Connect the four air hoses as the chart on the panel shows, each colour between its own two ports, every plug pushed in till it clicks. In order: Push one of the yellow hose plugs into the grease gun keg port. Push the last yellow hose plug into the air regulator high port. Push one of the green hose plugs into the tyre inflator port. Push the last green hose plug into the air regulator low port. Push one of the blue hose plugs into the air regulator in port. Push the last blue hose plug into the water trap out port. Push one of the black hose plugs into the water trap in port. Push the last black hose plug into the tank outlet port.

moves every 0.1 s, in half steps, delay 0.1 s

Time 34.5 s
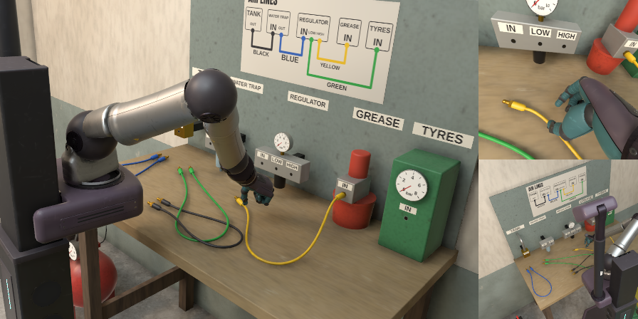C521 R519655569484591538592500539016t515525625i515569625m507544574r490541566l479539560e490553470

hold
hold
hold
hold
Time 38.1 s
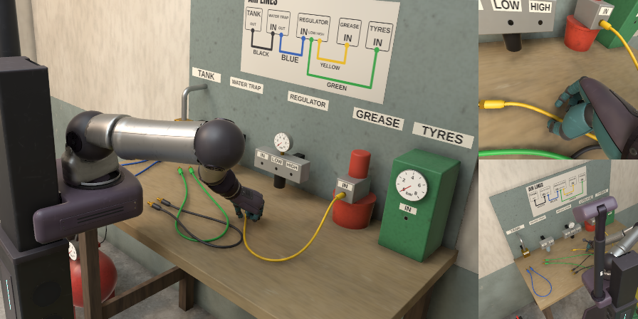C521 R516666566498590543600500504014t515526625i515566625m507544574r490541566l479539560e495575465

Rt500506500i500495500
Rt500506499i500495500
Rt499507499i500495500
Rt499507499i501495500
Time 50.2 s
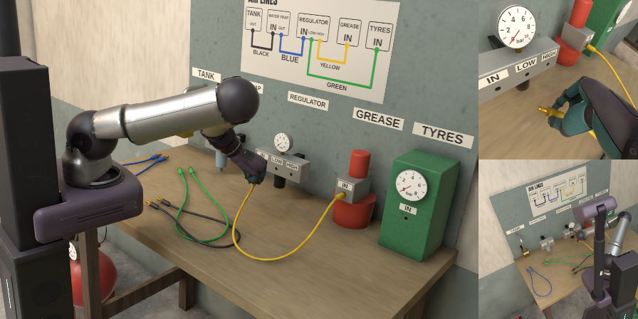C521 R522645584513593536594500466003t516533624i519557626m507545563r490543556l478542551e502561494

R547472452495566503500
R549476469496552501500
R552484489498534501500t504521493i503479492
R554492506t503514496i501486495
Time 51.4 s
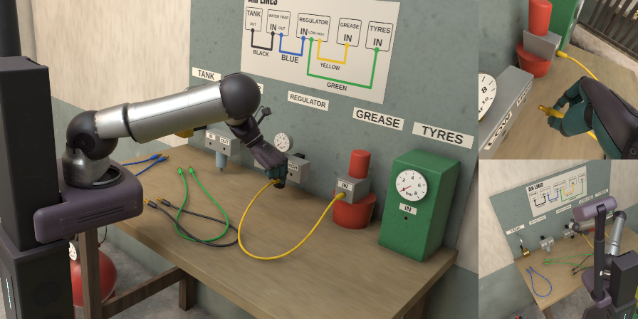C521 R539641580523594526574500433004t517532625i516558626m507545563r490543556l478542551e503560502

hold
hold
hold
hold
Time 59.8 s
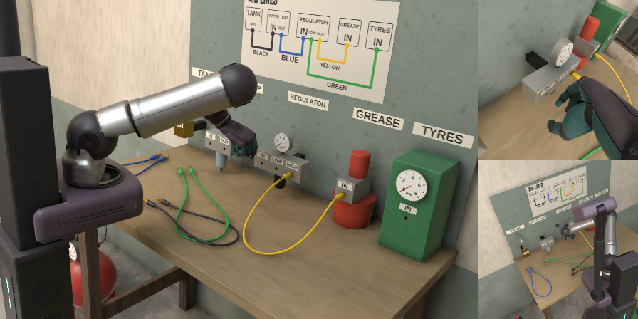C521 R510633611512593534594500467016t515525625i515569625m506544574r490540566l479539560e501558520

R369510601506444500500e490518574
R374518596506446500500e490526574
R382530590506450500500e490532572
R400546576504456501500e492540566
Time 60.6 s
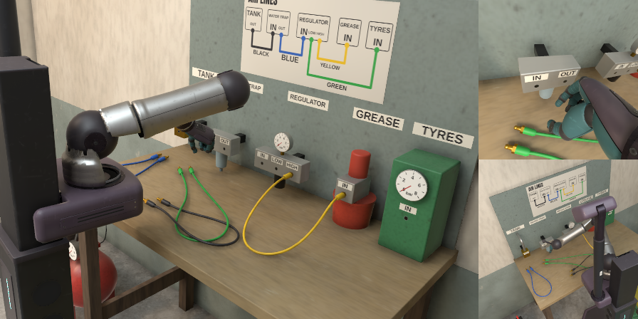C521 R474644639492591540598500519016t515525625i515569625m506544574r490540566l479539560e498567542

R469560523502484500500e497546528
R481538512
hold
hold
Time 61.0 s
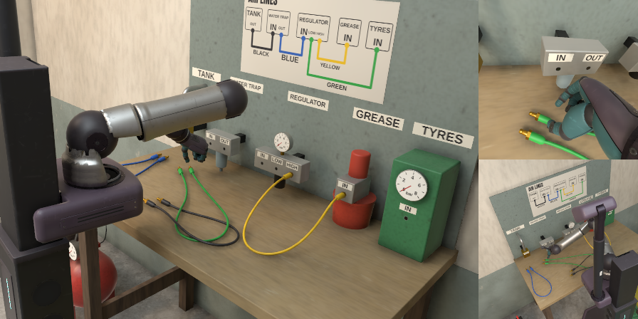C521 R468655644488591540596500529016t515525625i515569625m506544574r490540566l479539560e498575548

hold
R499500498
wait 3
R501498496
hold
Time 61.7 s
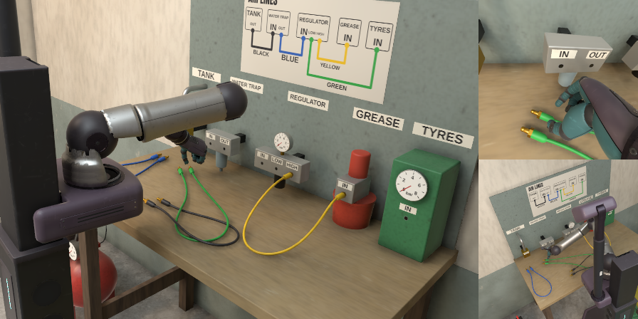C521 R468655644488591540596500529016t515525625i515569625m506544574r490540566l479539560e498575548

hold
R501512504502502500500
R499528510
R498538516502504500500
R496540516
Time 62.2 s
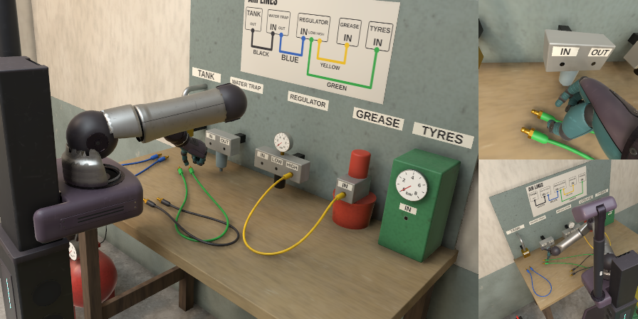C521 R468658645488591540596500529016t515525625i515569625m506544574r490540566l479539560e497576549

R496536516
R495532513
R496526509
R496520507
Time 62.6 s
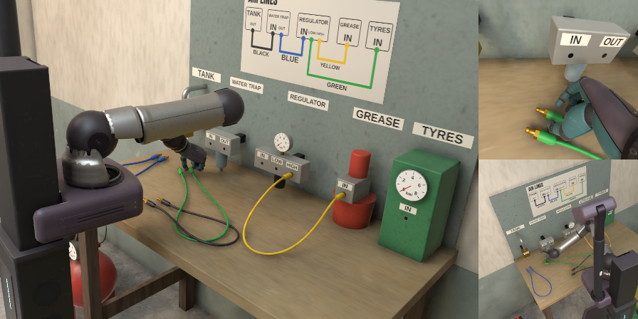C521 R467664648488590541596500527016t515525625i515569625m506544574r490540566l479539560e496580552

R497512503
hold
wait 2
Rt500505500i500495500
hold
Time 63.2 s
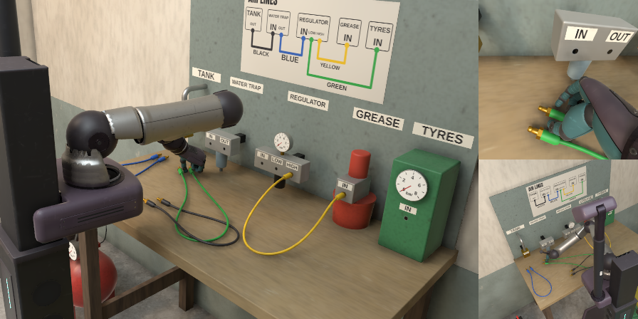C521 R467666648488590541596500527016t515525625i515569625m506544574r490540566l479539560e495582554

Rt500506500i500494500
Rt500506500i501494500
Rt500506500i501494500
Rt499506500i500494500
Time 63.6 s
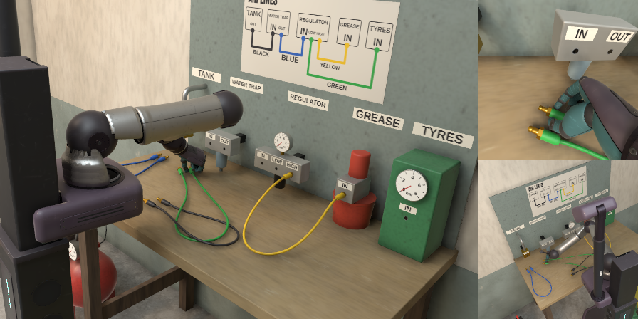C521 R467666649488590541596500528009t516530625i515563626m506544574r490540566l479539560e495582554

Rt499507499i500494500
Rt500507498i501494498
Rt500516494i502486494m500500498r500500498l500500498
Rt501523491i504479490m500500497r500500497
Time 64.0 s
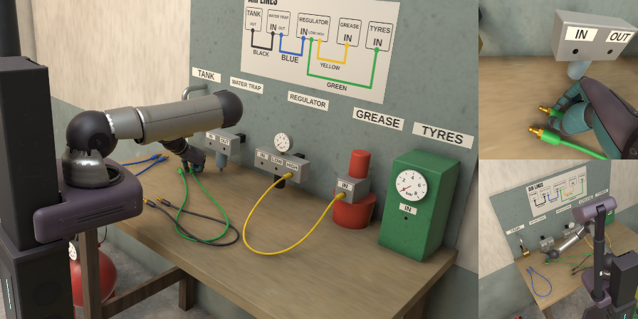C521 R467666649488590541596500528004t516532625i516559626m506544574r490540566l479539560e495582554

Rt501525490i504478490m500500497r500500497l501500497
R503494497m500500497r500500497
R503480497m500500497r500500497l501501497e504494493
R503460495t501520493i500481492m500500497r500500497e502482492
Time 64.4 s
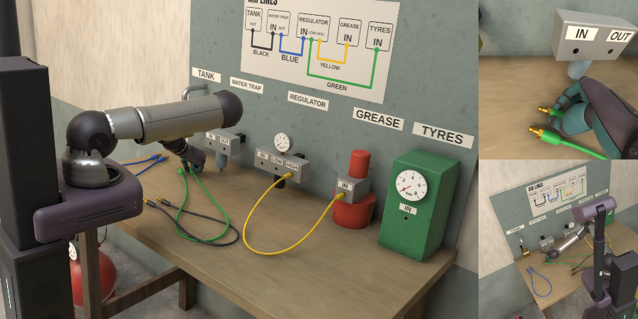C521 R467666649488590541596500528002t516534624i519558626m506544571r490540563l479539557e495582554

R504436493500504498500t504513496i498487495m500500497r500500497l500500498e503464486
R507414489500506498500t506510497i498490496m500500497r500501497l500500498e502450482
R512394485498510500500t506511497m500500497l500500498e502438476
R520384476500512500500m500500497r500501498l500501498e505430462
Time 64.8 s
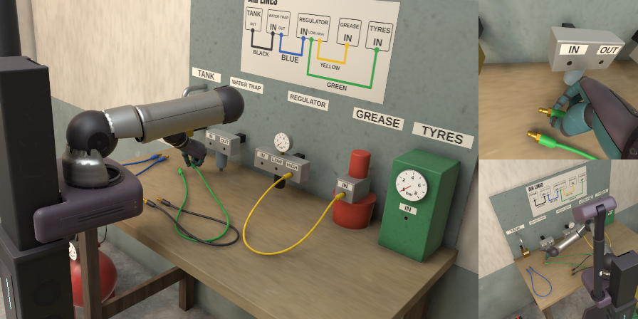C521 R468658648489590541597500526003t515533624i516559625m506544567r490540559l479540554e496578552

R532382463498514500500t501512497m500500497r500501498e506428452
R548398442498516500500e513434433
R572420419498520500500t500514496i502487496m500501499r499501499l500501499e521442410
R592446398498522500500t501516495i503485495m500501499r499501499e526454391
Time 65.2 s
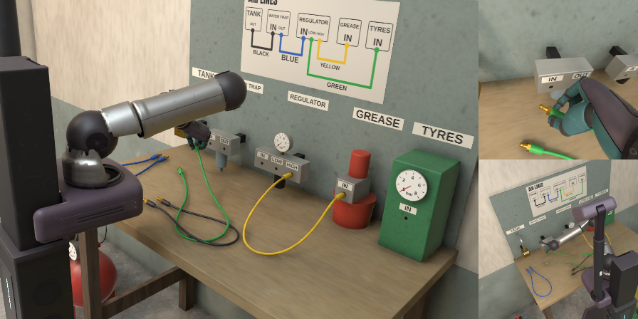C521 R472640643492591541598500519003t517533625i516559625m506544563r490541557l479541552e497567545

R606470383498524500500t501514496i502487496l500501499e527466379
R612486376498524500500t501511496i502489496r500502499e522474372
R615494372498524501500e515480370
R615498372498526501500e508482370
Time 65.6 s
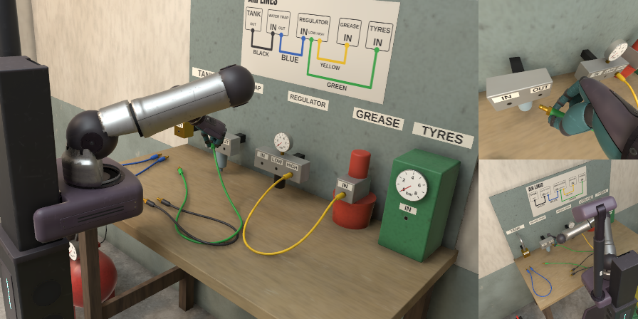C521 R488634626498591541600500506004t517534625i516559626m506545563r490542556l478542551e501560527

R615498372498526500500t500511497e500482372
R615498372498528500500e494488377
R615498372498528500500e487488381
R617498371496528499500e482488386
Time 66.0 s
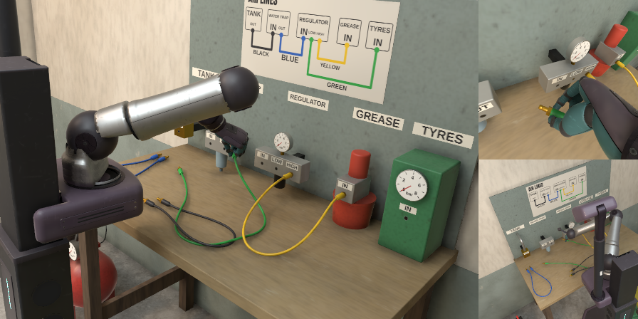C521 R507633607503591540600500492004t516533624i516559625m506545563r490543556l478542551e502558506

R617498371496528499500e476488391
R617498373496528499500e474492400
R615498372498528501500e470494406
R615498372498528501500e470498416
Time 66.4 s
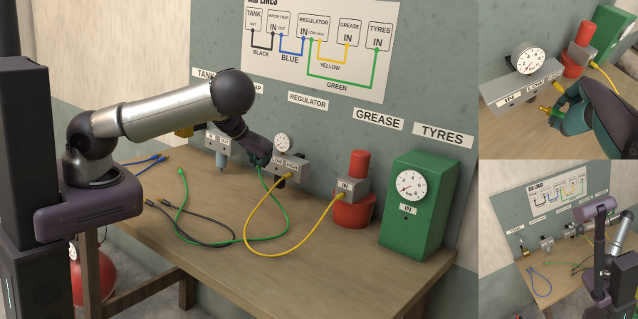C521 R526633587509592538597500477004t516533625i516559625m506545563r490543556l478542551e499556488

R615498372498528500500e470500424
R617498373498528500500e472502433
R617498373498526500500e474506440
R615498372498526500500e478508449
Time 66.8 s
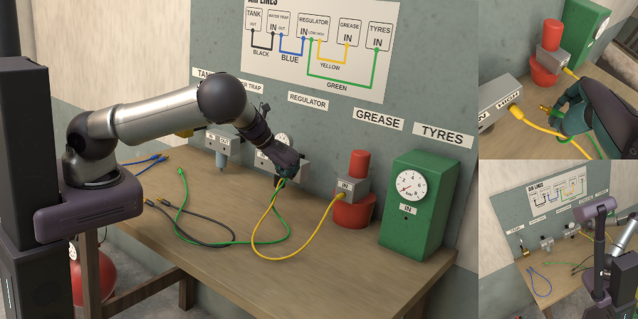C521 R545633567514593535593500463004t516533625i516559625m506545563r490543556l478542551e494556476

R614498374498526500500e482512456
R614498374498526500500e487514464
R614498374498524501500e491518471
R615496372498524501500t501512497e494520476
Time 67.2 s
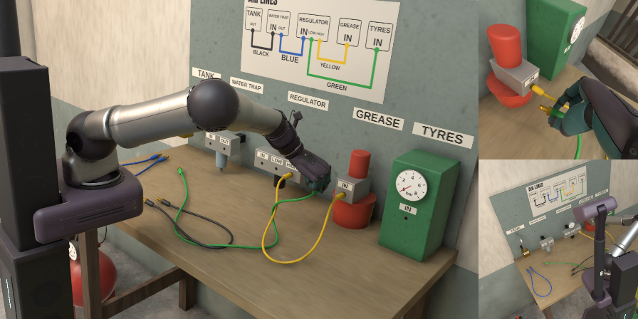C521 R567633544519593531586500448004t516533625i516559625m506545563r490543556l478542551e491558467

R615496372498522500500e501528482
R614498374498520500500t502514496i502487496
R612498376498518500500t502516495i502485495
R606502393500516500500t502518493i503482493
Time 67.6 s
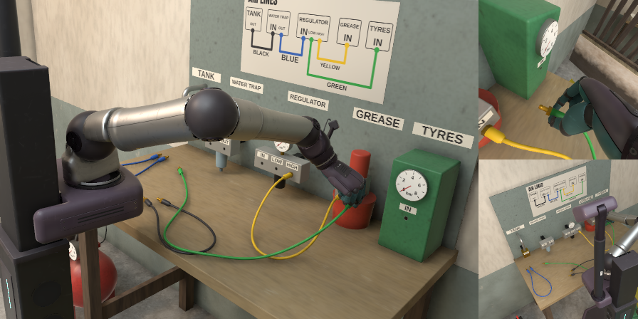C521 R584633527521594528580500440004t516533625i516559625m506545563r490543556l478542551e491561465

R595508417500514500500t502520493i503480492
R583518451499510498500t502522492i503478491
R568530482t502523491i503477489
R553534509499504498500
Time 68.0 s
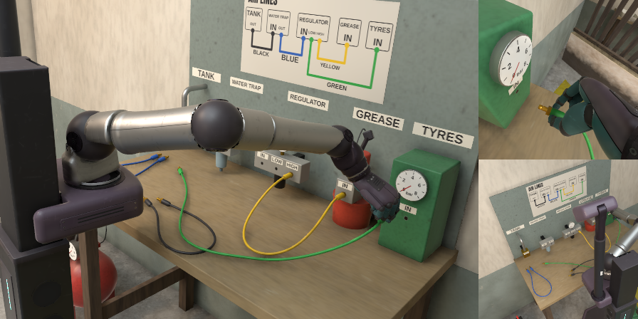C521 R600635512523594527575501434003t517534624i518559626m506545562r490543556l478542551e494567467

R542534523i504477490
R527526523
Rt501516494i503484494
Rt500510497i499489496
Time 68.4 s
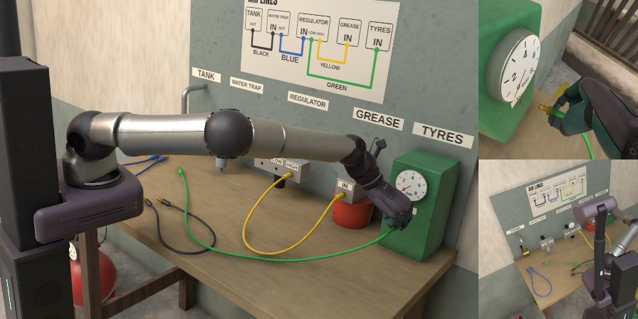C521 R608640514524594526574500432003t517534624i518559626m506545562r490543556l478542551e499573473

hold
R500498502t501511497
hold
hold
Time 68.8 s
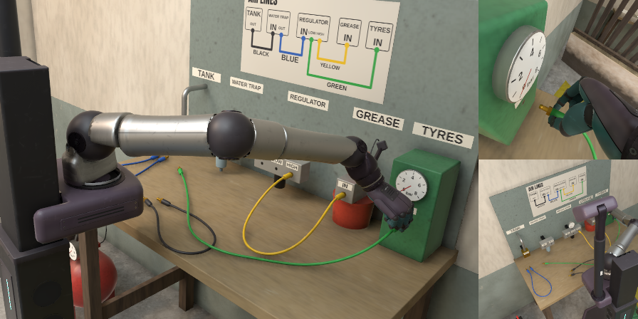C521 R609641515524594526574500432004t516533625i516559625m506545562r490543556l478542551e500574475

R501496511500496502500
R508496518498494501500
R512496526497492503500
R514496526497492503500
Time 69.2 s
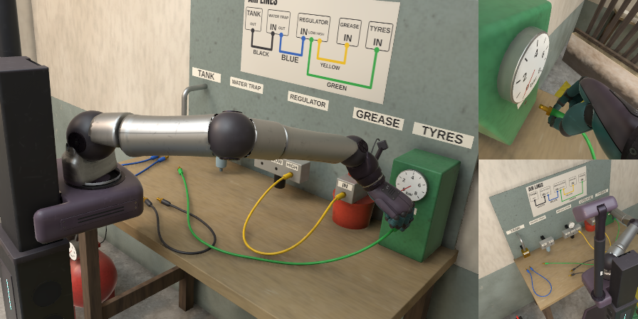C521 R610641517523594525575500434004t517533625i516559625m506545562r490543556l478542551e501574477

R513496524
R512496519
R510498517500498500500
R511496515
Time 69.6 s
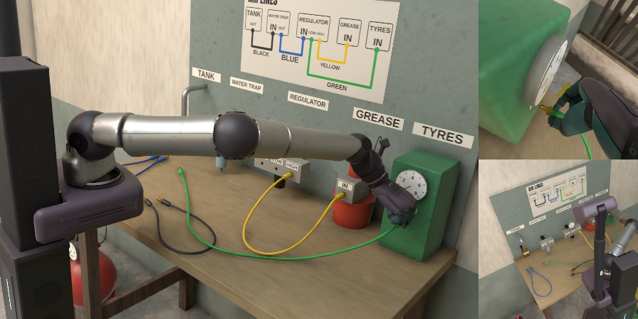C521 R612641520521595525577500436004t517533625i516559625m506545562r490543556l478542551e503576481

R511498515
R509496513
R506498510
hold
